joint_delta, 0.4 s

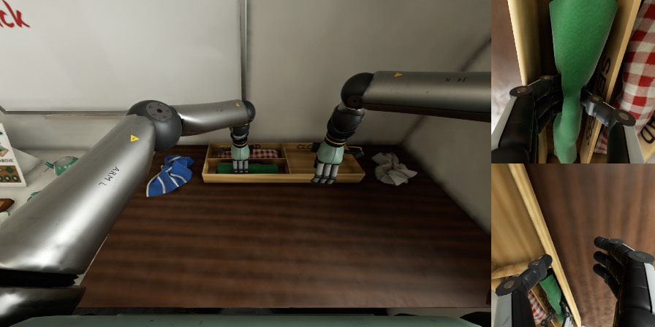R joints 120 43 -123 103 -74 19 -25, 533 -271 154, 0 1 -100, -99 16 0, 60, tips 0 -40 145, 23 38 146, 0 38 147, -23 37 147. L joints 98 -5 -124 49 -66 26 -31, 663 21 47, 4 0 -100, 100 1 4, 17, tips 0 17 143, 23 -17 146, 0 -18 146, -23 -18 146. Torso joints 688. Base. Head 0 46. Camera 136 -2 616, 69 0 -72, 0 -100 0

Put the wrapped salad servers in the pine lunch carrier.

R499499500498500501499499t500500500i500500500m500500500r500500500 L493500498498503498499485t500492497i500504499m500505498r500506498 B500500500
